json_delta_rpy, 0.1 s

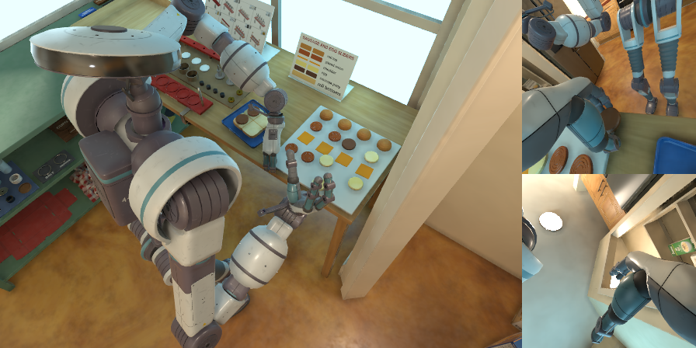R 281 -288 1309, 24 34 91, -17 -91 38, 119, tips 21 -14 152, 30 130 154, 6 130 154. L 438 41 861, 1 0 -100, 68 73 1, 64, tips 21 -16 153, 34 -100 155, 9 -100 154. Base. Camera -77 -603 1998, 32 45 -83, 77 -64 -5

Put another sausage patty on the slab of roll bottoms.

{"left": {"position": {"x": -0.5, "y": 0.2, "z": 0.0}, "grip": 0.46, "thumb": {"thumb_x": 0.0, "thumb_y": -3.3, "thumb_z": 0.0}, "index": {"index_x": 0.0, "index_y": 1.8, "index_z": 0.0}, "middle": {"middle_x": 0.0, "middle_y": 1.6, "middle_z": 0.0}}}
